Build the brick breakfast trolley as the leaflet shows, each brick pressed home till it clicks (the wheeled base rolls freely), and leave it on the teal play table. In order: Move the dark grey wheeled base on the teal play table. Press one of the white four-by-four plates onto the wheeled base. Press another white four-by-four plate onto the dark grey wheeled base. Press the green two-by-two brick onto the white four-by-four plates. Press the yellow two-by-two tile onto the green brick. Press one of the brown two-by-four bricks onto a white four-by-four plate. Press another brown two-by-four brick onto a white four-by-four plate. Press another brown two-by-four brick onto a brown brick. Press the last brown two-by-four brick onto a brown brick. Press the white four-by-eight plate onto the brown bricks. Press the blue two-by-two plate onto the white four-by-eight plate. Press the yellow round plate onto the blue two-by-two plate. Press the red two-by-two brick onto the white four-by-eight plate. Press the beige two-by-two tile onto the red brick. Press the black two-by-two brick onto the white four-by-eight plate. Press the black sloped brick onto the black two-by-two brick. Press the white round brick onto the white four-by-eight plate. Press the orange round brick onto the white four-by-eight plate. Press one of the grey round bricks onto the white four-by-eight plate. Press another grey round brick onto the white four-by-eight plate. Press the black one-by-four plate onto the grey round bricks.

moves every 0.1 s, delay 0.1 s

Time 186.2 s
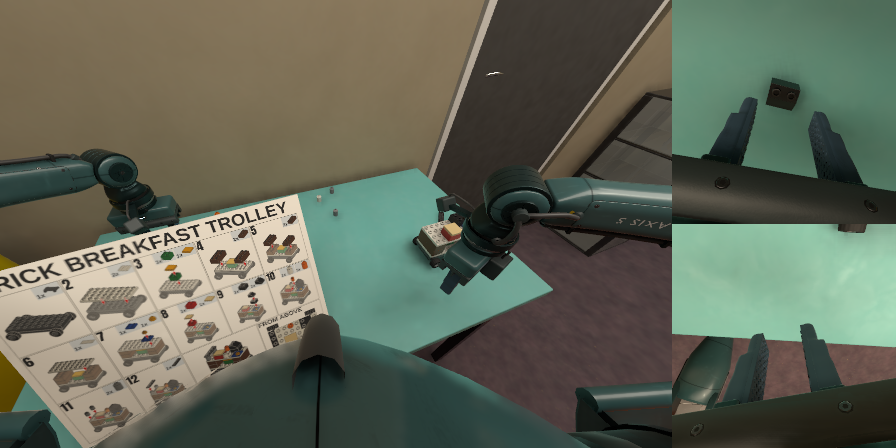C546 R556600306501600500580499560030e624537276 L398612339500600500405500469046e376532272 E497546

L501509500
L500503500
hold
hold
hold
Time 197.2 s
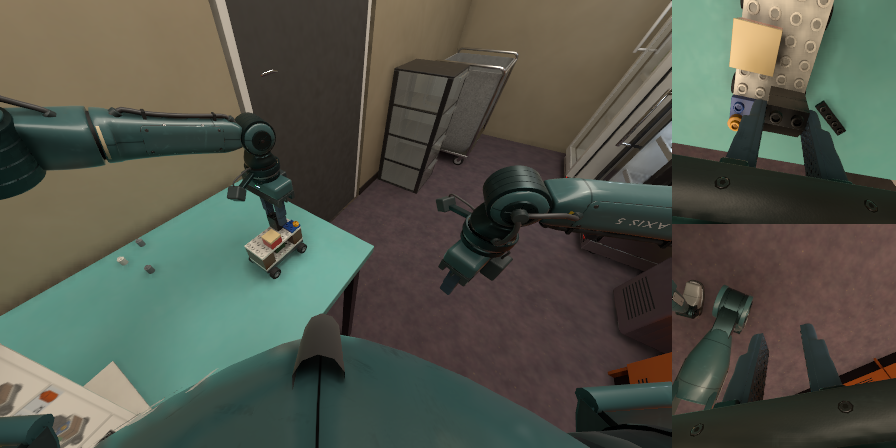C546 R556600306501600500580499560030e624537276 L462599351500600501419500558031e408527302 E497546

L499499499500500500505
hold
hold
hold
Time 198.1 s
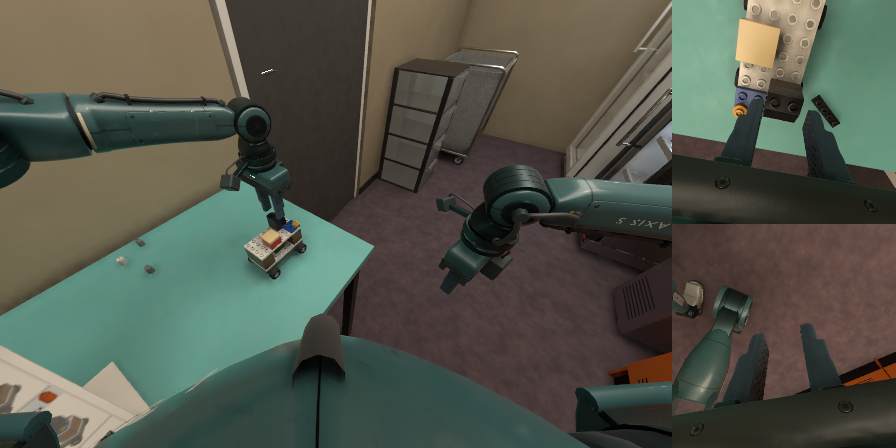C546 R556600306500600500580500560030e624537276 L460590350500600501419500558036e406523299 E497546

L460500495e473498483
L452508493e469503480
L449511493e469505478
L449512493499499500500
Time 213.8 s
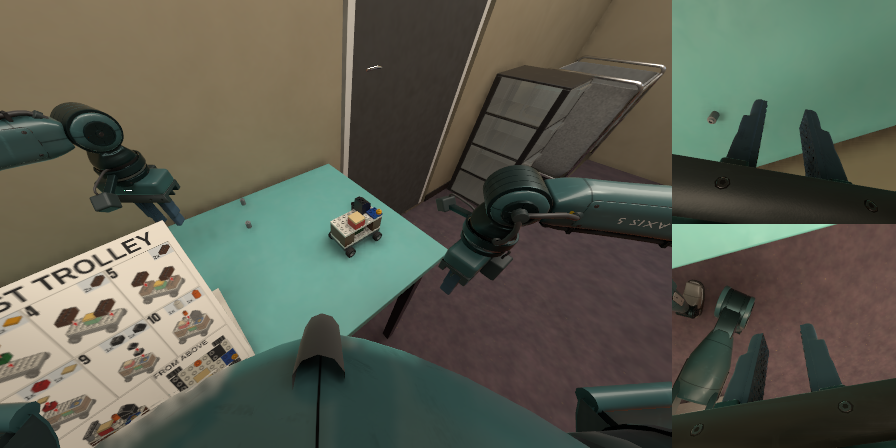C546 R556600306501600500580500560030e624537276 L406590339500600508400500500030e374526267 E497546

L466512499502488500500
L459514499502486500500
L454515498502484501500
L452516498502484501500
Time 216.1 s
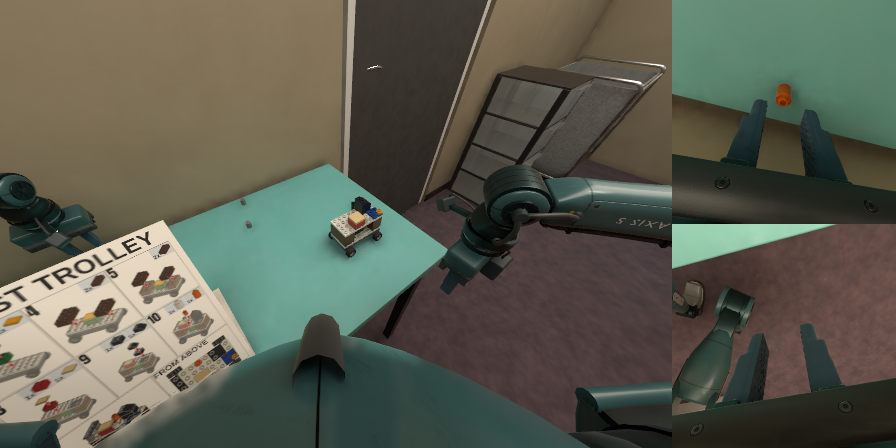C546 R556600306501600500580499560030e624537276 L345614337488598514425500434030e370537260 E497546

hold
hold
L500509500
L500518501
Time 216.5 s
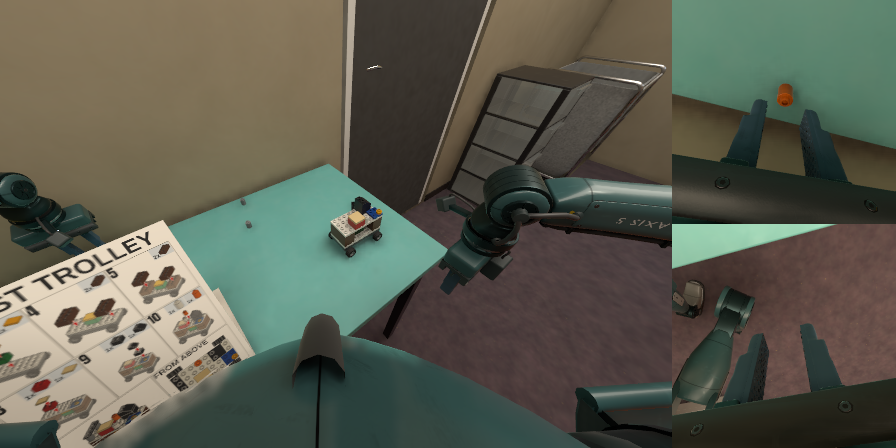C546 R556600306501600500580500560030e624537276 L346615337488598514425500434030e370538261 E497546

L500521501
L500517501e502502507
L500512500
L500508500
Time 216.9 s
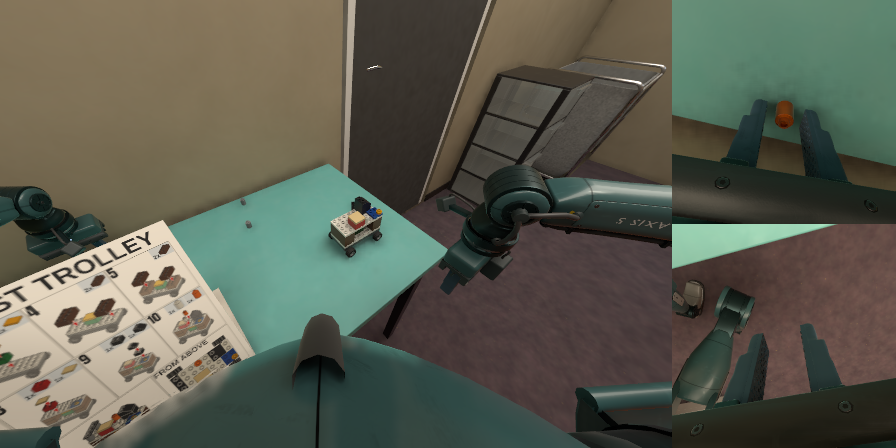C546 R556600306501600500580499560030e624537276 L345622338488598514425500434030e371539264 E497546

L500506500
L500504500
L500502500
hold
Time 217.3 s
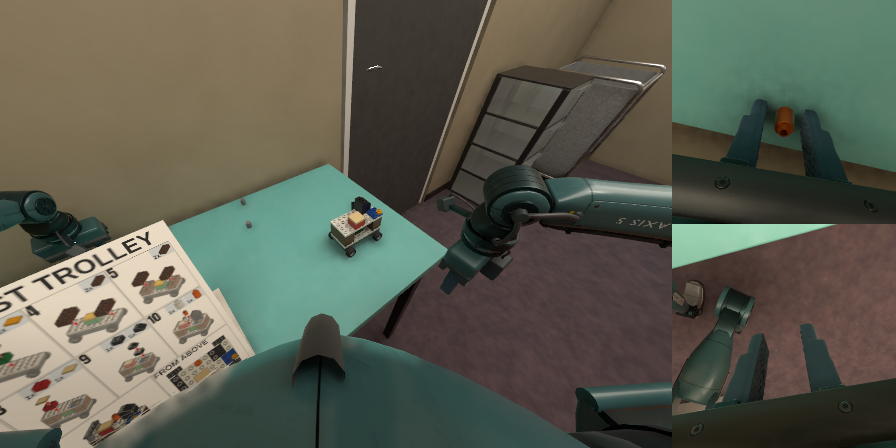C546 R556600306500600500580500560030e624537276 L345624338488598514425500434030e371540264 E497546

hold
L500497500
L500494500
L500494500
L500497500
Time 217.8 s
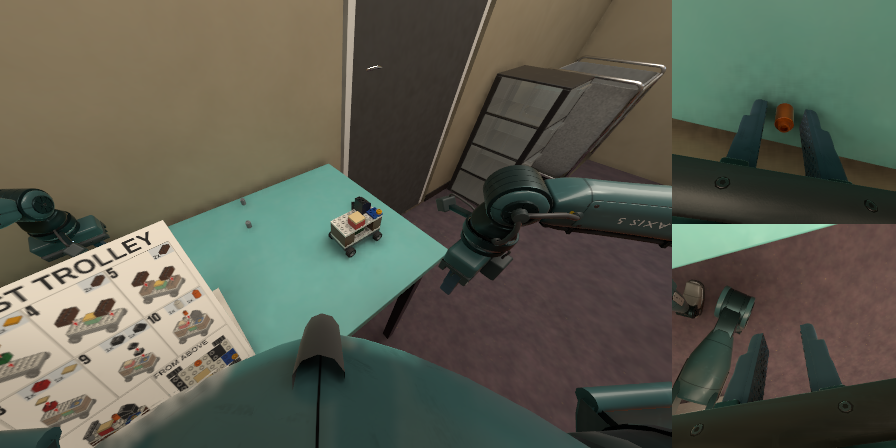C546 R556600306501600500580500560030e624537276 L345622338488598514425500434030e371540264 E497546

L500499500
L500500500500500500469
hold
hold
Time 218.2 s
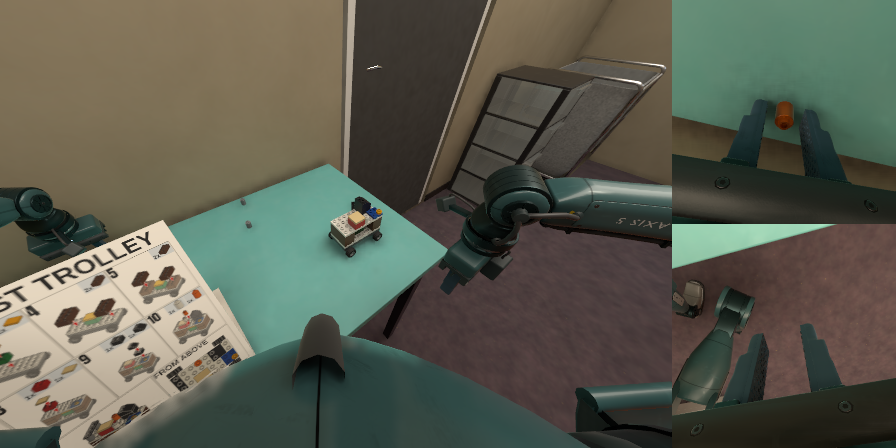C546 R556600306501600500580500560030e624537276 L345622338488598514425500434021e371539263 E497546

hold
hold
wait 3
L500488500
L502475500500501500500
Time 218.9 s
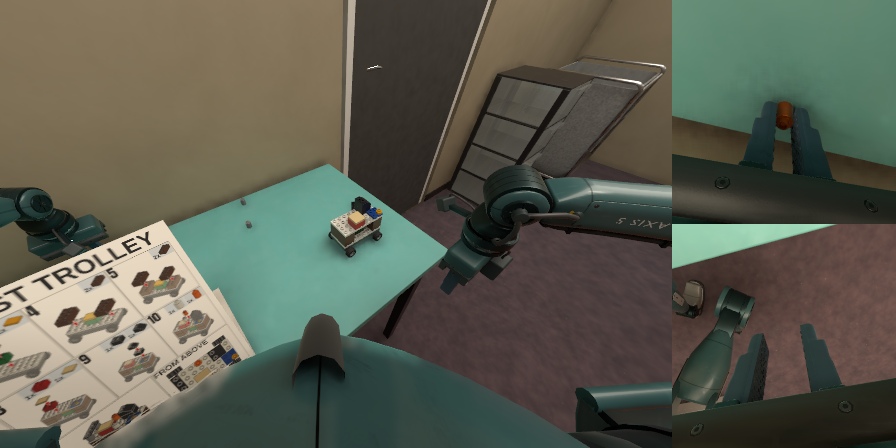C546 R556600306501600500580499560030e624537276 L345622337488598514424500434014e371539263 E497546

L512468501500506500500
L523468502500513500500
L534471503500516500500
L541476503499517499500
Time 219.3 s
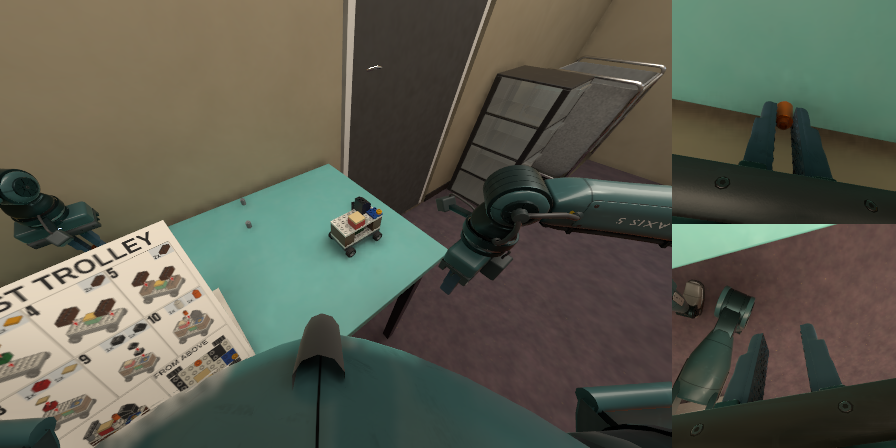C546 R556600306501600500580500560030e624537276 L350610338490598515419500442014e369536259 E497546

L545480503499518499500e500490497
L546482504500518500500e501490501
L547482503500518500500
L546484503499517499500
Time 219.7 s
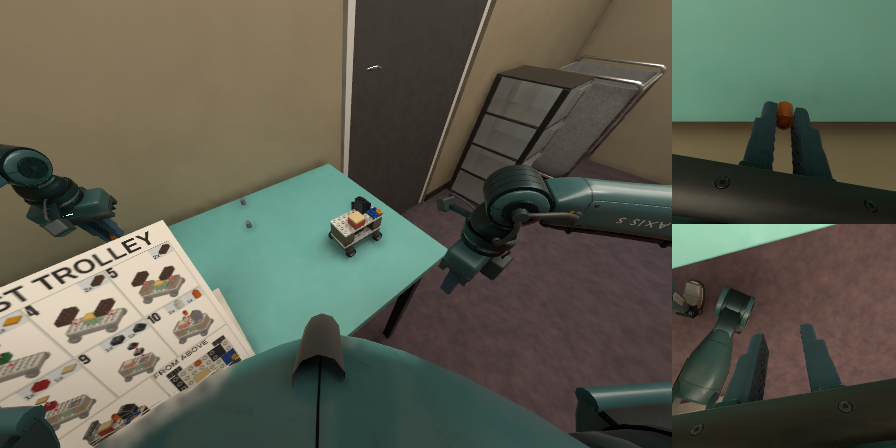C546 R556600306501600500580500560030e624537276 L369601339494598517406500465014e369532257 E497546

L545484503499517499500
L544484503500517500500
L539486502500515500500
L533488502500512499500
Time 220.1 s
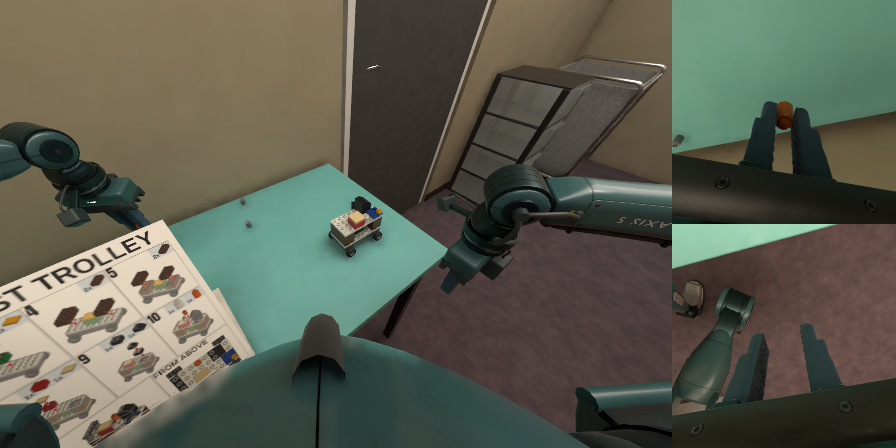C546 R556599306501600500580499560030e624537276 L388593341498598518401500489014e370530259 E497546

L525491502500509499500
L517493501500506500500
L509497501500504500500
hold
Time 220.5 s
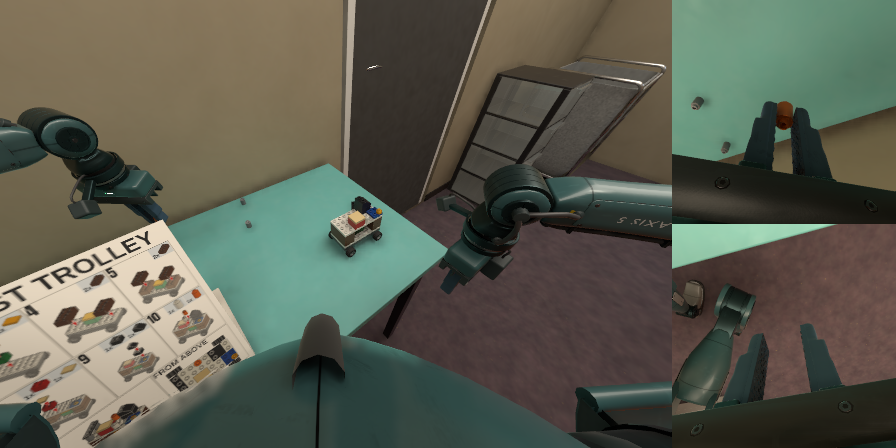C546 R556599306501600500580499560030e624537276 L400589341501598518400500504014e371528262 E497546

hold
hold
B501498495
B504493482
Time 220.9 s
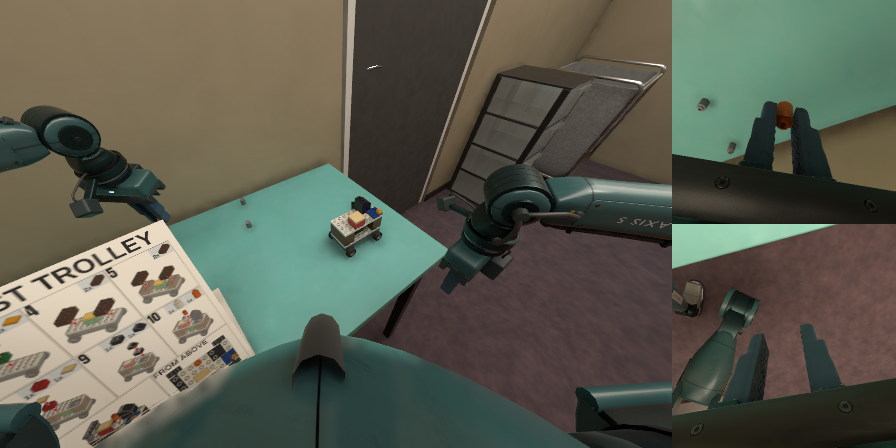C546 R556599306501600500580499560030e624537276 L400589342501598518400500505014e371528263 E497546

B509487464
B513481449
B515477439
B515476435
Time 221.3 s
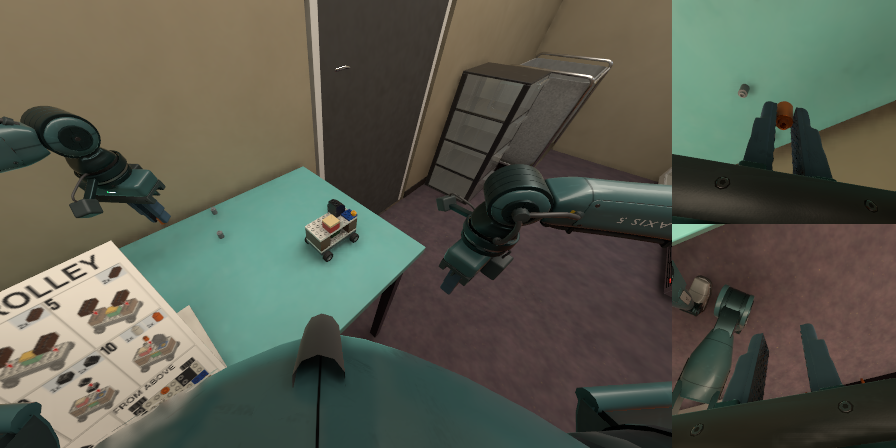C546 R556599306501600500580499560030e624537276 L400589341501598518400500505014e371528262 E497546

B514477439
B512481450
B508488466
B503495484
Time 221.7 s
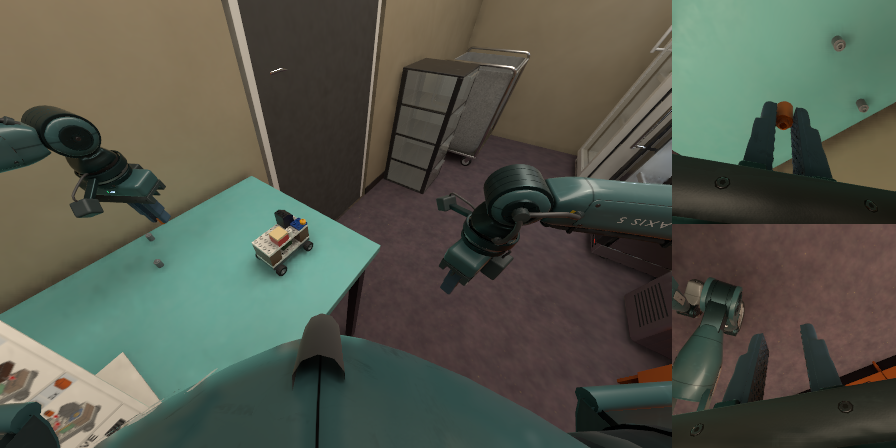C546 R556600306500600500580500560030e624537276 L400589341501598517400500505014e371528262 E497546

hold
hold
hold
hold
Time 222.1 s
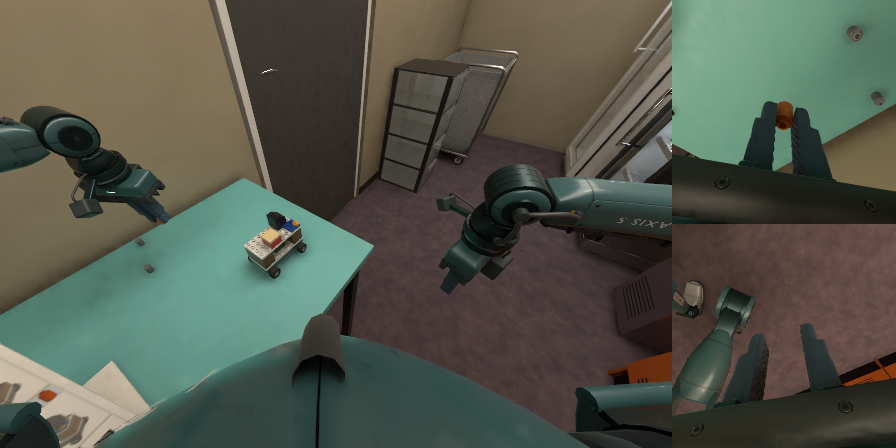C546 R556599306501600500580500560030e624537276 L400589341501598518400500505014e371528262 E497546

hold
L511500500500503500500
L523500501500507500500
L536501502500511500500
L544501503500514500500
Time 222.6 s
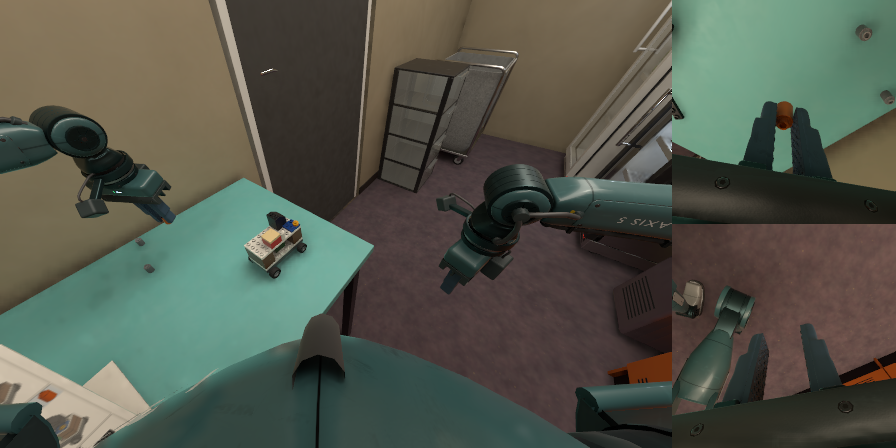C546 R556599306501600500580499560030e624537276 L406589342502598518401500512014e373528266 E497546

L549501502500515500500e513493522
L551500502500516499500e516491524
L551501502500516499500
L550501503500516500500
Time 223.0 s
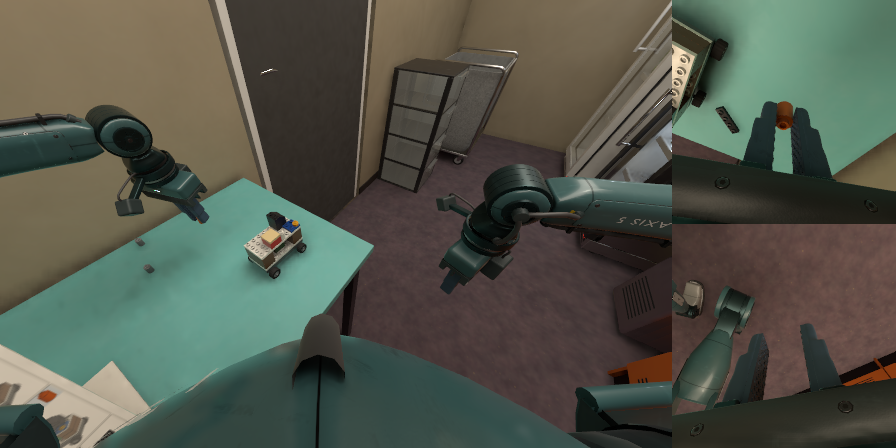C546 R556599306501600500580499560030e624537276 L427589343506598517406500534014e380525276 E497546

L549501502500515500500
L546501502500514499500
L539502502500512499500
L532505502500509500500e518497517
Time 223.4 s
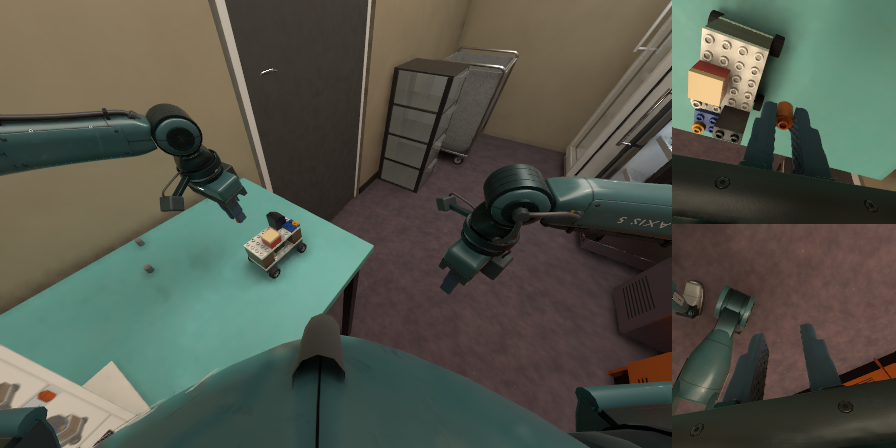C546 R556599306501600500580499560030e624537276 L447590344510598515415500553014e388524287 E497546

L520509501500505500500
L509511500
L502508500
L500503500
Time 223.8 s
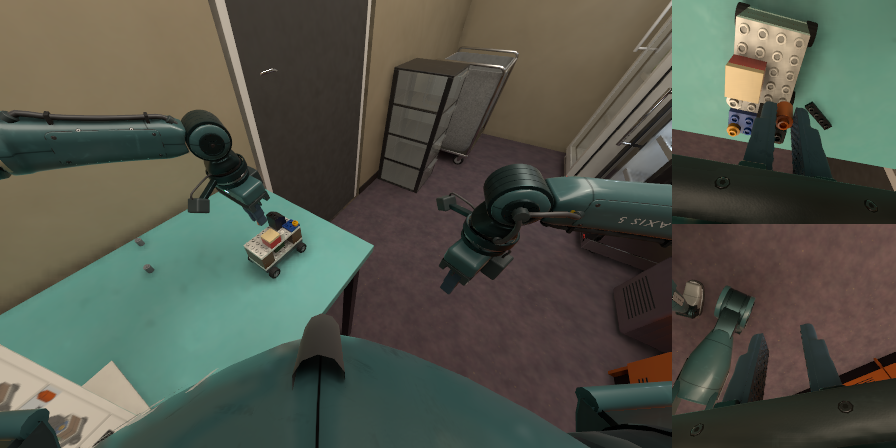C546 R556599306501600500580499560030e624537276 L455594344511598514419500559014e392525290 E497546

hold
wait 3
L499500500
L498500499
hold
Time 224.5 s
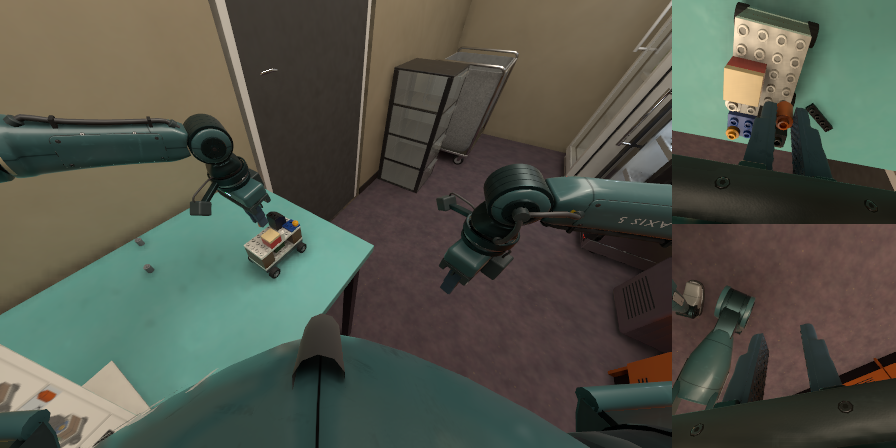C546 R556599306501600500580500560030e624537276 L454594344511598514419500558014e392525290 E497546

hold
hold
L501508501
L501515501
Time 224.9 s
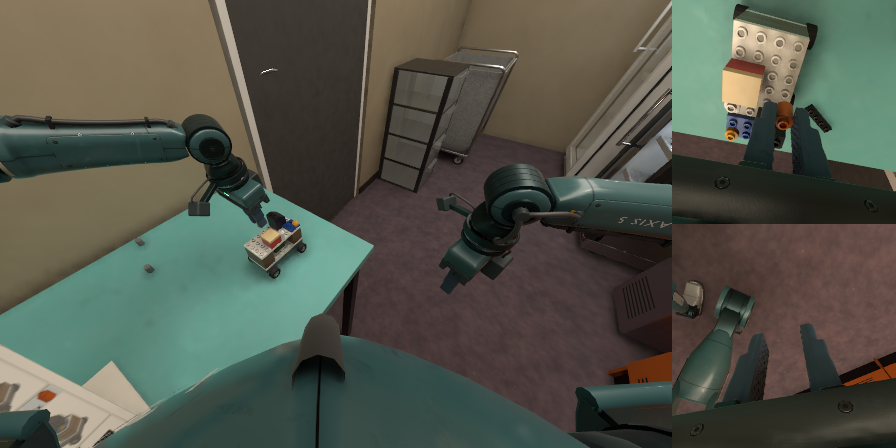C546 R556599306501600500580500560030e624537276 L454594344511598514419500558014e392525290 E497546

L500514500
L500508500
hold
hold
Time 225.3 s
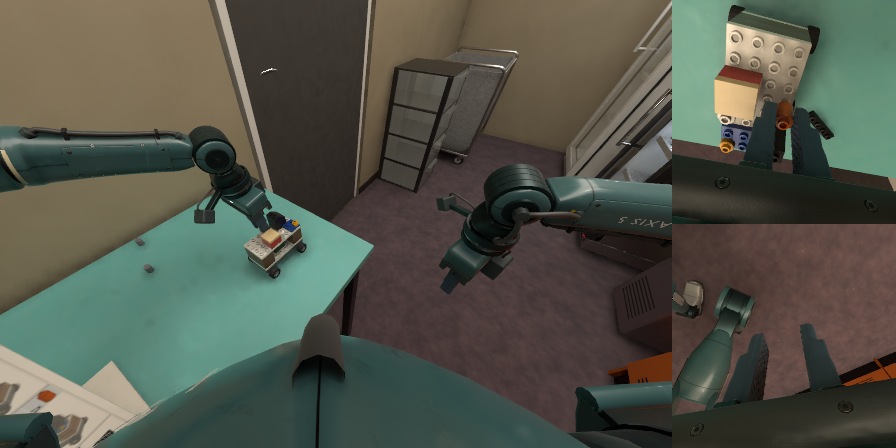C546 R556599306501600500580499560030e624537276 L454599344511598514419500558014e392527291 E497546

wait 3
L500502500
L500504500
L500505500
L500505500
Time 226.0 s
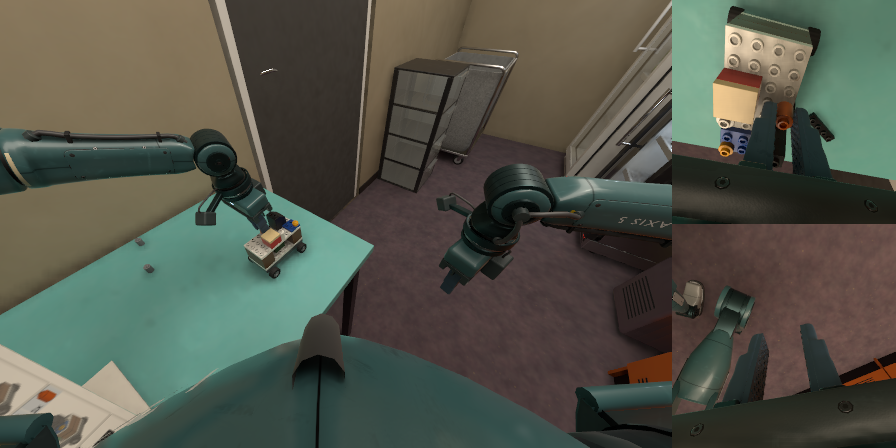C546 R556599306501600500580499560030e624537276 L454600344511598514419500558014e392528291 E497546

L500507500
L500508500
L499507499
hold
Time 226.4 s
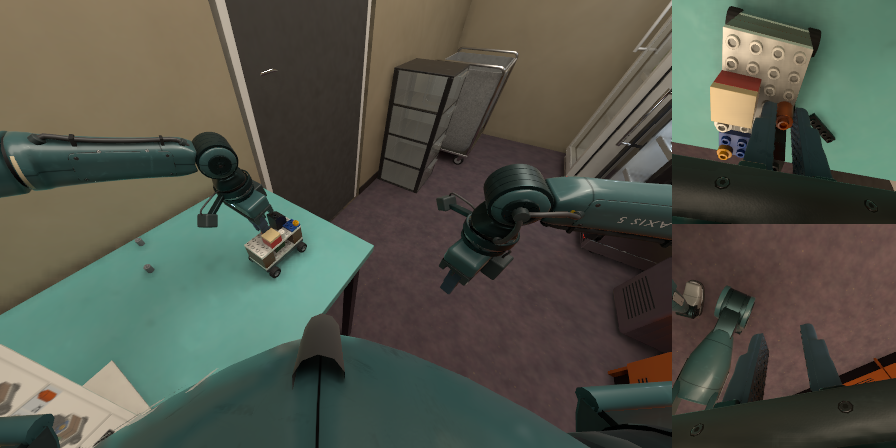C546 R556599306500600500580499560030e624537276 L454601345511598515419500558014e392528291 E497546

hold
hold
hold
hold
L499503499
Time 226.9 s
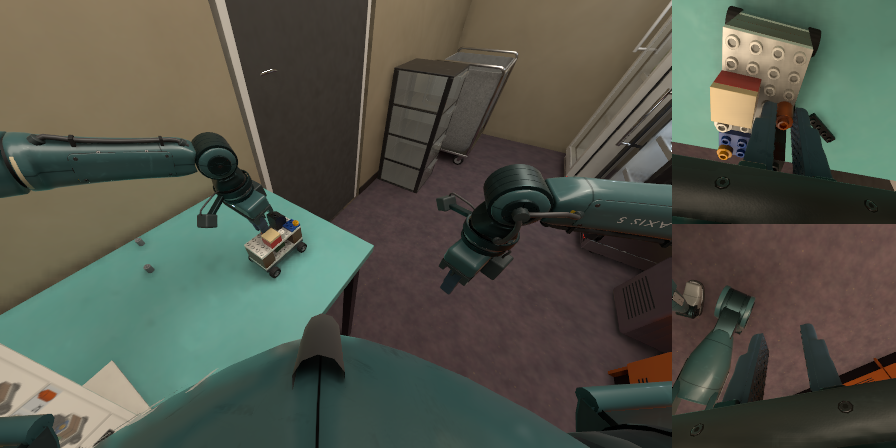C546 R556599306500600500580499560030e624537276 L454601345511598515419500558014e392528291 E497546

L499500499499500500510
L500500500499500500505
L500499500
hold
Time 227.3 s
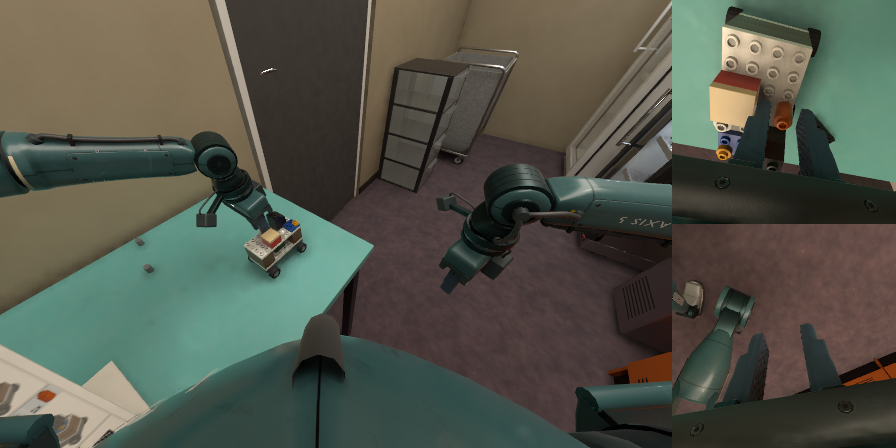C546 R556599306501600500580500560030e624537276 L454601344511598514419501558019e392528291 E497546

hold
hold
L500480500
L498462500e498481494
L489466498500502500500
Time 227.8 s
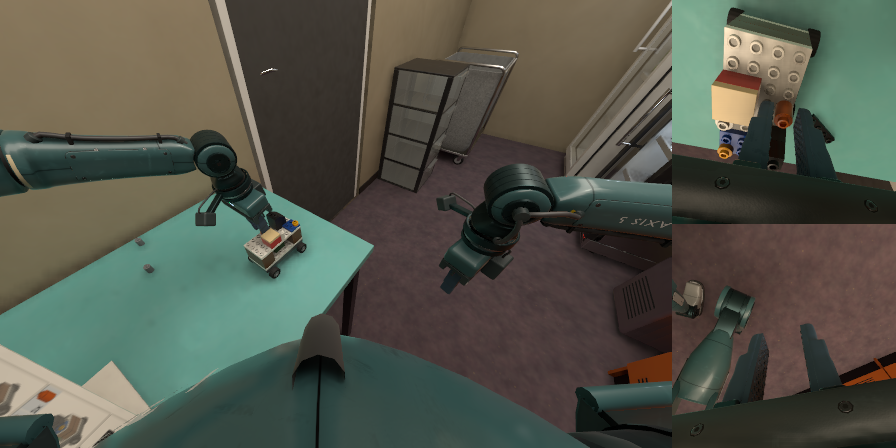C546 R556599306501600500580500560030e624537276 L454595344511598514419501558019e391525289 E497546

L477486495498504501511
L464503493497505502500
L456511492498505502500
L452515490498506502500
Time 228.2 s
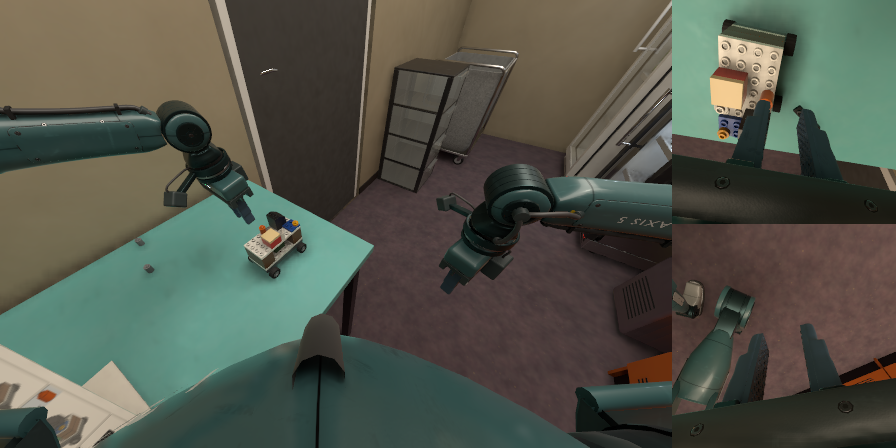C546 R556599306500600500580500560030e624537276 L445590342510599512422501562030e386524284 E497546

L451516491498506503500e480507476
L451516491497506503500e483505477
L452515491497506503500
L452515490498506503500
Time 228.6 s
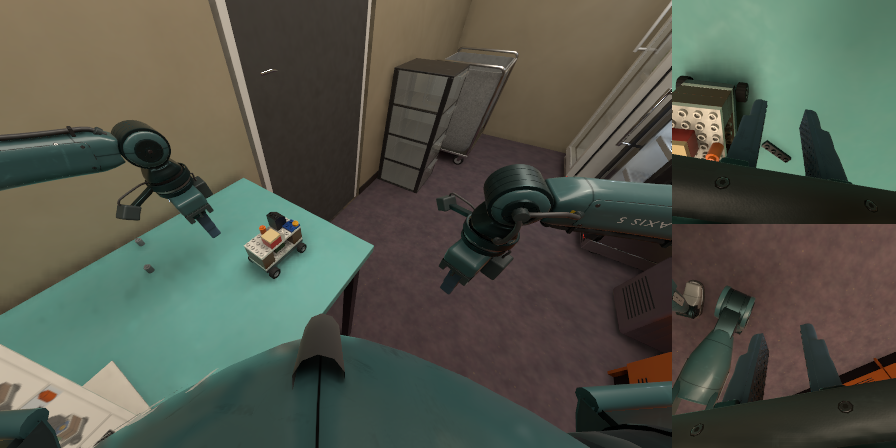C546 R556599306500600500580500560030e624537276 L422597338508599507428501570030e376529272 E497546

L452515490498506503500
L451516491498506503500
L451516491498506503500
L453515491498506503500e493505485
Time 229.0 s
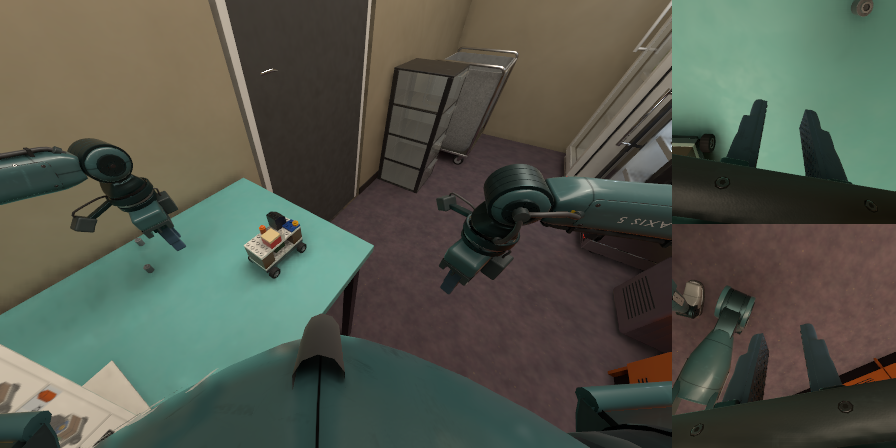C546 R556599306500600500580500560030e624537276 L401604334504600503435500576030e371533263 E497546

L455514491498505503500e495504489
L462513493498505502500e496504490
L470513495499504502500e498503495
L481514497
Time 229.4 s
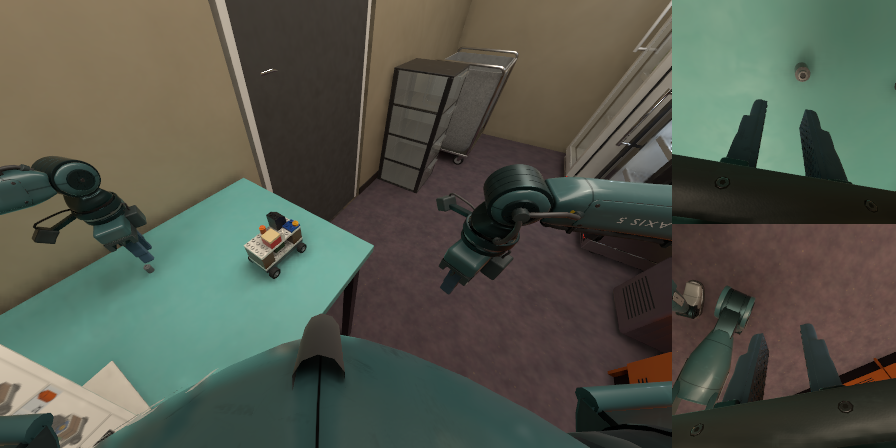C546 R556599306501600500580500560030e624537276 L384610330501600500441501581030e369535259 E497546

L491513498
L497509499
hold
hold
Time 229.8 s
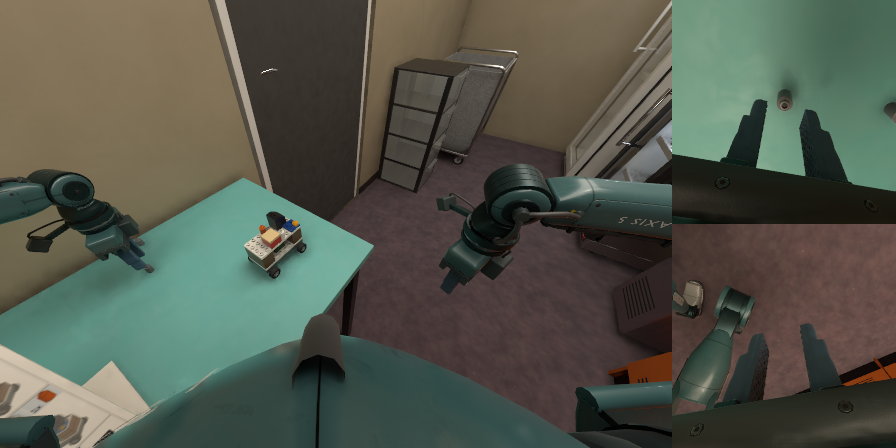C546 R556599306501600500580499560030e624537276 L380614330500600500442500581030e369536259 E497546

hold
hold
L501509500
L501518501
L500522501
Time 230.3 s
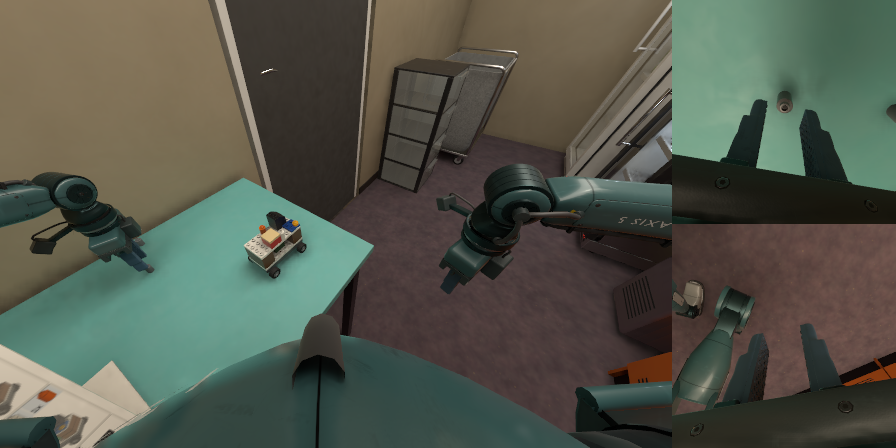C546 R556599306501600500580499560030e624537276 L380618330500600500442500581030e370537260 E497546

L500518500
L500513499
L500508500
L500505500
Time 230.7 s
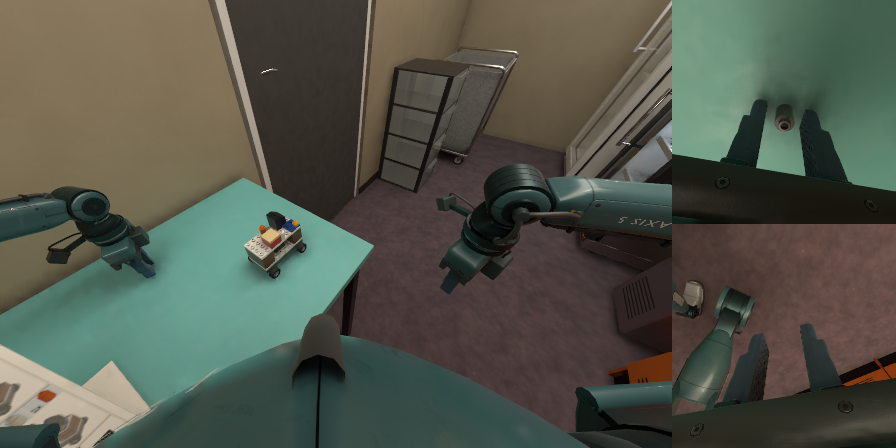C546 R556599306501600500580499560030e624537276 L380624330500600500442500581030e370539262 E497546

L501504500
hold
hold
L500498500
L500494500
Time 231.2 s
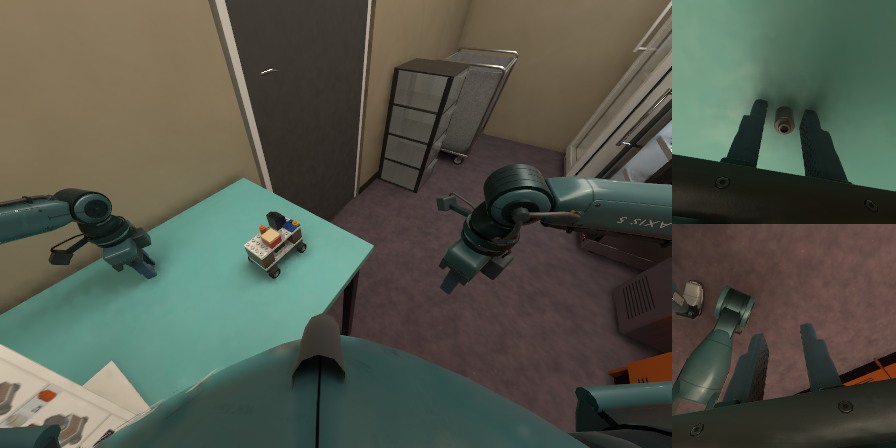C546 R556599306501600500580499560030e624537276 L380624330500600500442500581030e370539262 E497546

L500494500
hold
hold
L500500500500500500469
hold
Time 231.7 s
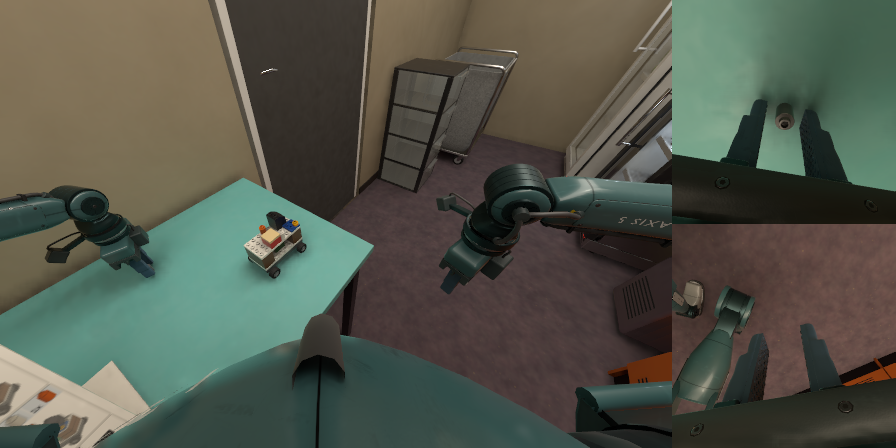C546 R556599306501600500580500560030e624537276 L380622330500600500442500581030e370538261 E497546

hold
hold
hold
hold
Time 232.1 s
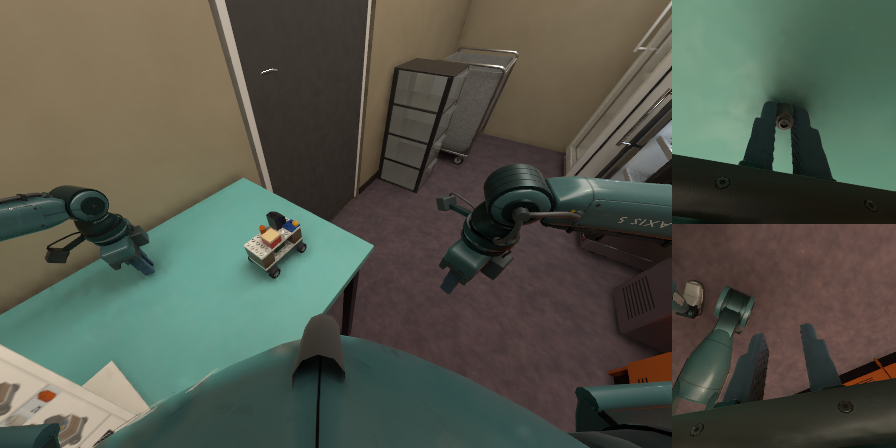C546 R556599306501600500580499560030e624537276 L380622330500600500442500581014e370538261 E497546

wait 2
L500488500
L502475500500502500500
L512469500500508500500
L523471500499515500500
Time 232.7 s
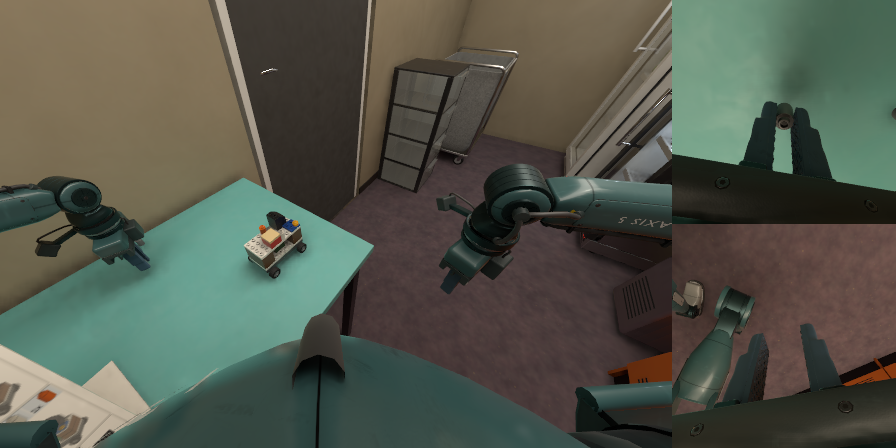C546 R556599306501600500580499560030e624537276 L382614330500600500446500584014e369536259 E497546

L532477499499518500500e502491504
L538482499500519500500e503490506
L540486498500519499500
L541488499499519499500
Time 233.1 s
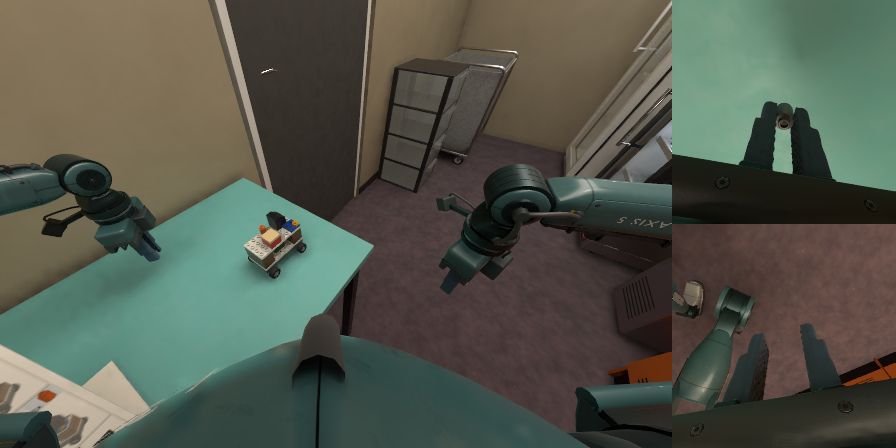C546 R556599306501600500580500560030e624536276 L395606329500600500467500594014e370533261 E497546

L542489499500519500500
L542490499500519500500
L541490499500519500500
L541490499500519499500e512491520
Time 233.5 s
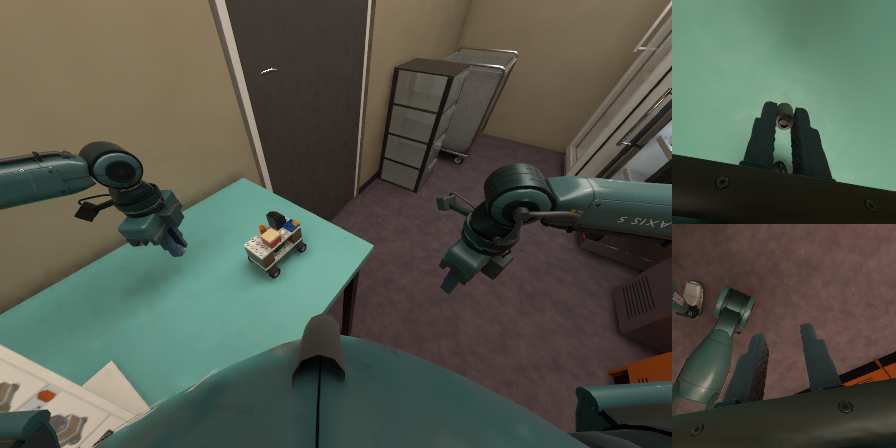C546 R556599306501600500580499560030e624537276 L415601329500600500498500600014e374531268 E497546

L542490498500519499500
L542490498500519500500
L541490499500519500500
L541490499500519500500
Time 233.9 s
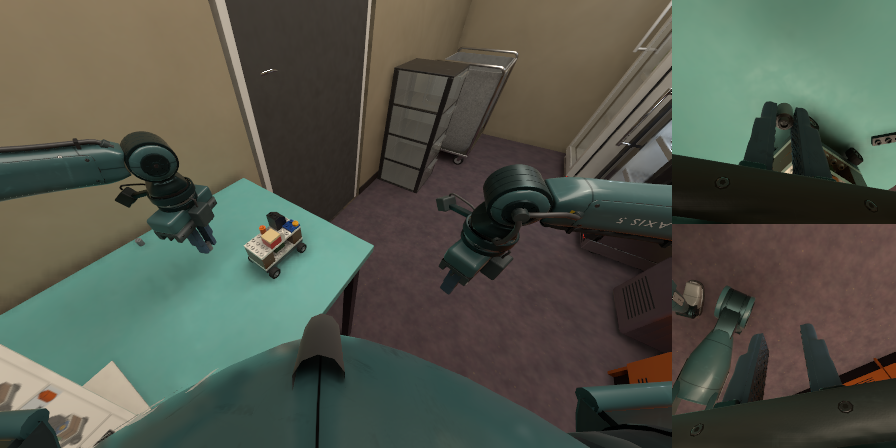C546 R556600306501600500580499560030e624537276 L433597328500600500526500596014e380528277 E497546

L541490499500519500500e520492523
L541491499500519499500e523490523
L540492499500518499500
L535495499500515500500
